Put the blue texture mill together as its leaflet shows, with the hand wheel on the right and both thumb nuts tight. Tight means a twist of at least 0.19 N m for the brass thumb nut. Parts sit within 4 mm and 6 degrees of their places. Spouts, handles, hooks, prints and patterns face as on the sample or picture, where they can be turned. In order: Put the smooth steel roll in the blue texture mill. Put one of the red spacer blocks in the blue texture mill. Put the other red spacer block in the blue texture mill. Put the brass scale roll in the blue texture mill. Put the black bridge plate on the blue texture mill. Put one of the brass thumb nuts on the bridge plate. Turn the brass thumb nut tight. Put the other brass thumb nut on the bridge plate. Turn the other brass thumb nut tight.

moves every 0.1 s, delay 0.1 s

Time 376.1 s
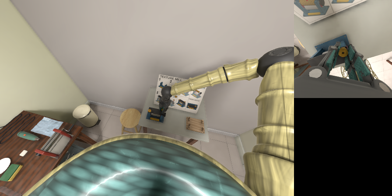C551 R533687363499600500546501411024e622555330

R500501500500529500500
R500500500500511500500
R499499500500496500500
R499499500500486500500
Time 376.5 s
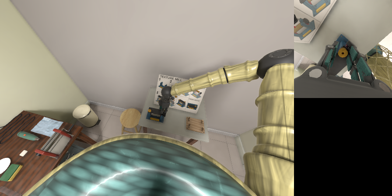C551 R533687363499600500515501401035e623556329

R500500500500473500500
R500500500500459500500
R500500500500452500500
R500500500500450500500
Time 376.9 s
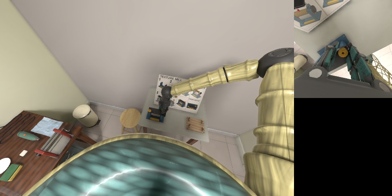C551 R533687363499600500559501419035e621554330

R500500500500450500500
R499499500501450500500
R500499500501450500500
R500500500500450500500
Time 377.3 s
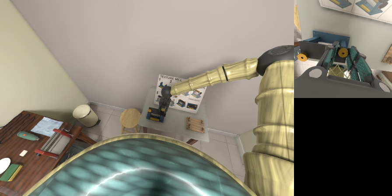C551 R533687363499600501598501482035e620552330

R500500500500450500500
R500500500500450500500e500500500
R499500499500450500500
R499500499500450500500
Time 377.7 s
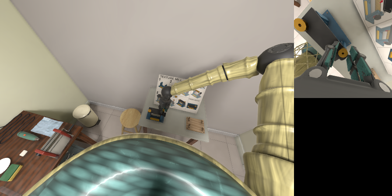C551 R533687363499600500584500554035e620552330

R500499500500450500500
R500499500500450500500
R500500500500450500500
R500500500500450500500
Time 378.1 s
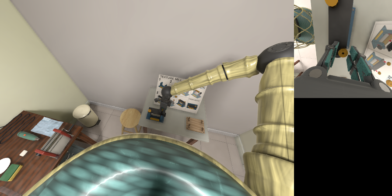C551 R533687363499600500524500597035e619550331

R499500500500450500500
R499500500500450500500
R500500500500450500500
R500499500501450500500
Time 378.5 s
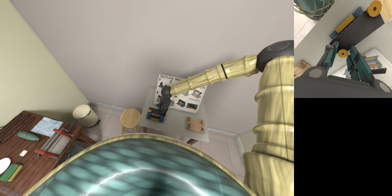C551 R533687363499600500451500587035e618549331

R500499500501450500500
R500500500500450499500
R500500500500450499500
R499500500500449500500
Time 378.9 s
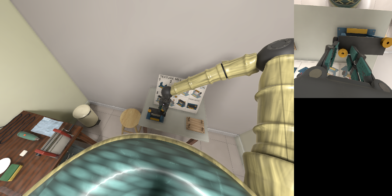C551 R533687363500600501405500530035e616548332

R499500500500449500500
R500500500500450500500
R500499500500452500500e502500499
R500499500500456500500
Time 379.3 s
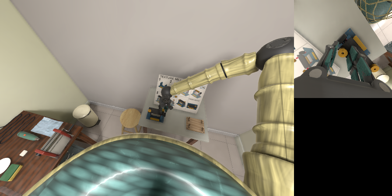C551 R533687363499600501410500456035e616547331

R500500499500464500500
R500500500500480500500
R499500500
hold
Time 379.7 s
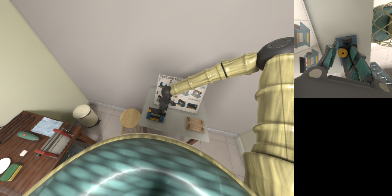C551 R533687363499600500436500423035e616547331

hold
R500500500500501500482
R500500500500503500500
R500500500500510499500
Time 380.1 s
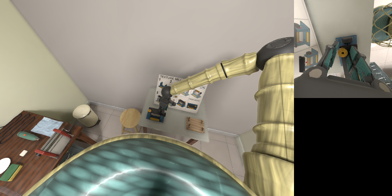C551 R533687363499600500435500424025e616547331

R499500499500519500500
R500500499500533500500
R500500499500545500492
R500500499500551500500
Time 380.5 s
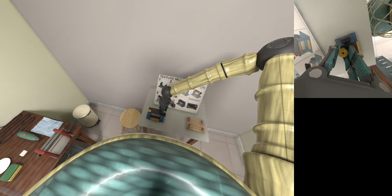C551 R533687363499600501412500453024e616547331

R499500499500552500500e501503500
R499500499500552500500
R499500499500552500500
R499500499500553500500
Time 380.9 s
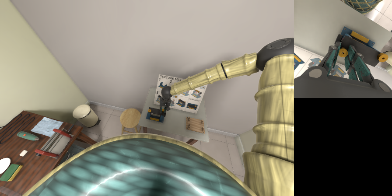C551 R533687363500600501404499529024e617548331

R499500499500553500500
R499500499500552500500e504504499
R499500499500552500500
R499500499500552500500
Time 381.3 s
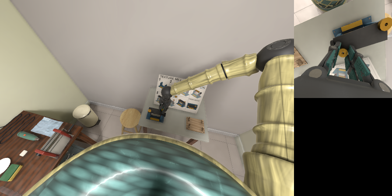C551 R533687363500600501453499588024e618549331

R499500499500553500500
R499500499500553500500
R499500499500552500500
R499500500500552501500
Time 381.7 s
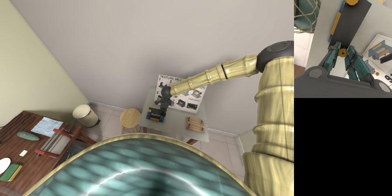C551 R533687363500600501529499596024e618550331

R499500500500553501500
R499500500500552500500
R499500500500552500500e506505498
R499500500500552501500
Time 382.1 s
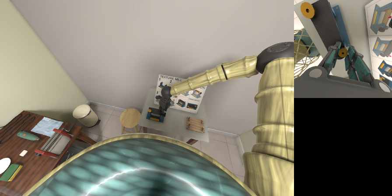C551 R533687363500600500588500547024e619552331

R499500500500552500500
R499500500500552500500
R499500500500552500500
R499500500500551500500
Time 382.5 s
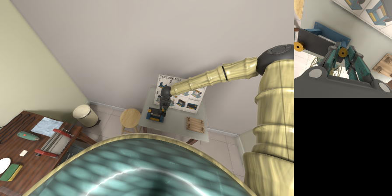C551 R533687363500600500596500471024e620553330

R499500500500539500500e503505499
R499500500501526500500
R499500500501519500500
R499500500500517500500
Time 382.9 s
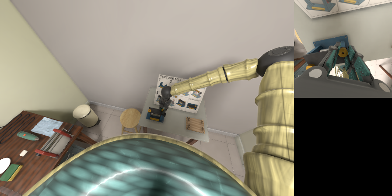C551 R533687363500600500568500427024e621554330

R499500500500516500500
R499500500500517500500
R499500500500522500500
R499500500500530500500
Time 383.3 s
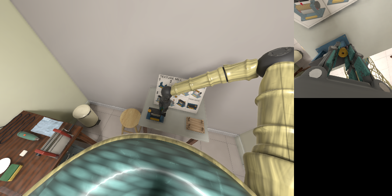C551 R533687363500600500547500412024e622555330

R499500500500526500511
hold
R499500500500498500500
R500500500501488500500
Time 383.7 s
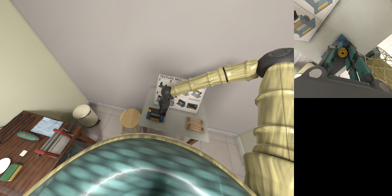C551 R533687363500600500521500402035e622555330

R500500499501476500500
R500500499500462500500e500499500
R500500500500453500500
R500500500500451500500
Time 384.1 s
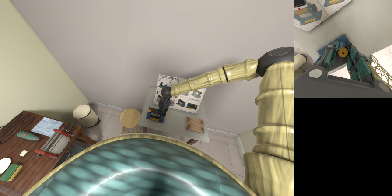C551 R533688363500600501560501420035e622554330

R500499500500450500500
R500499500500450500500
R500500500500450500500
R500500500500450500500
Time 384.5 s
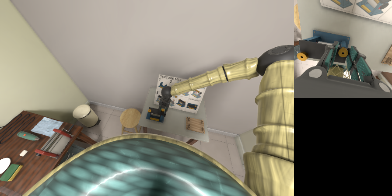C551 R533688363499600501599501483035e620552330

R500500500500453500500
R499499500500459500500
R499499500500472500500
R499500500500487500500
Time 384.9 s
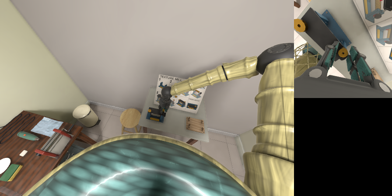C551 R533687363499600500589500546035e619551331

hold
R500500500
hold
R500499500500501500482
hold
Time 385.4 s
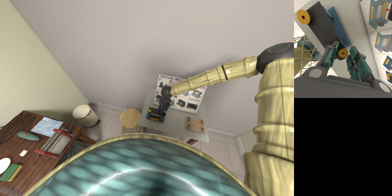C551 R533688363499600500586500552035e619551331

R500500500500506500500
R499500500500513500500
R499500500500518500500e503502499
R499500500500522500492
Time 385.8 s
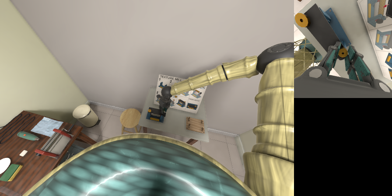C551 R533687363500600500592500540024e620551330

R499500499500524500500
R499500499500524500500
R499500499500524500500
R499500500500525500500
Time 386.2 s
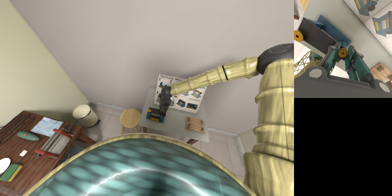C551 R533687363499600500600500506024e620552330

R499500500500525500500e501504500
R499500500500524500500
R500500500500498500500
hold
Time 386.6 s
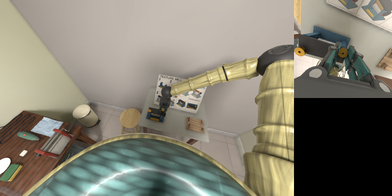C551 R533687363500600501597501474024e620553330

hold
hold
hold
R499500500500505500500
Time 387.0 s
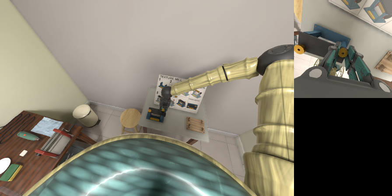C551 R533687363500600501599500484024e620553330

R499500500500511500500
R499500500500512500500
R500500500500510500500
R500500500500506500500
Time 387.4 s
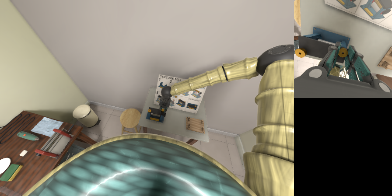C551 R533687363500600500596500472024e620553330

hold
hold
R499500500500505500500
R499500500500509500500
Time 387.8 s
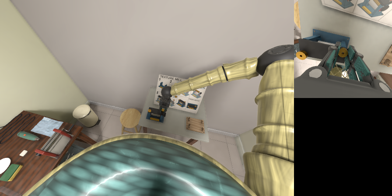C551 R533687363500600500595500468024e620553330

R499500500500509500500
R500500500500508500500
hold
hold
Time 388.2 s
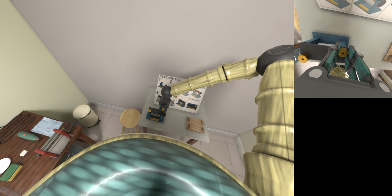C551 R533687363500600500591500458024e620553330

R499500500500504500500
R499500500500506500500
R499500500500507500500
R500500500500506500500
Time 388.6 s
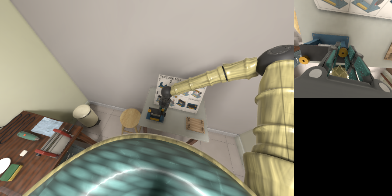C551 R533687363500600500589500454024e620553330

hold
hold
R500500500500500500500
hold
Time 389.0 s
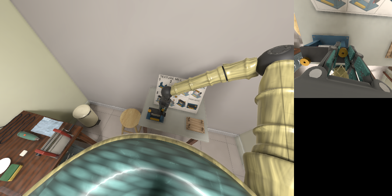C551 R533687363500600500587500451024e620553330

hold
hold
R500500500500500500512
hold
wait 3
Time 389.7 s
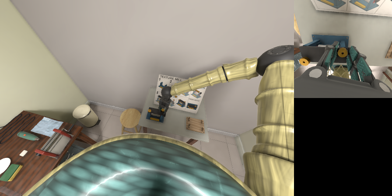C551 R533687363500600500588500452035e620553330

hold
hold
R500493500
R499486500
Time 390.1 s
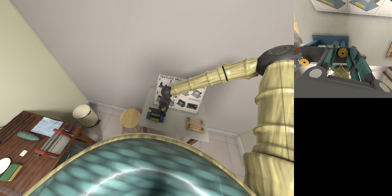C551 R533687363500600500587500451036e621552330

R499478499502500501500
R500474495505500501500
R502471488511500501500
R502471479515500502500
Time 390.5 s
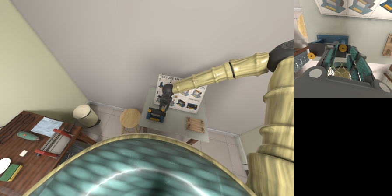C551 R534676361499600509587505452036e624543325

R503473473516500502500e524484478
R503477471516499502500
R503482475513500502500
R502487481508500501500
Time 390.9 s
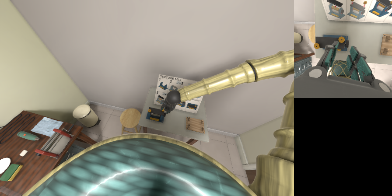C551 R535665350495595532587519455036e633539317

R501493490503500500500
hold
R499500499
R500500499500500500500
